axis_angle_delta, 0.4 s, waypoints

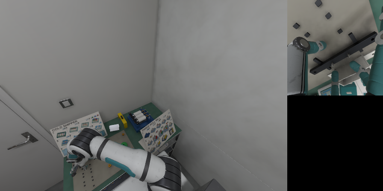R 574 387 55, 24 -1 -97, 97 -2 24, 70, tips 0 -43 146, 112 -36 129, 26 35 147, -25 35 147, -113 -37 129. Base. Camera 16 142 1033, 67 -44 -60, -55 -83 0

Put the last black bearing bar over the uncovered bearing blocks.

position: 1.2 0.0 0.2; rotation: 0.13 0.99 -0.01 3.7; gripper: 5.2; thumb: 0.0 0.9 0.0; index: 0.0 0.0 0.0; middle: -0.6 -0.8 0.0; ring: 0.6 -0.8 0.0; little: 0.1 0.1 0.1
base: 0.0 -0.1 0.0
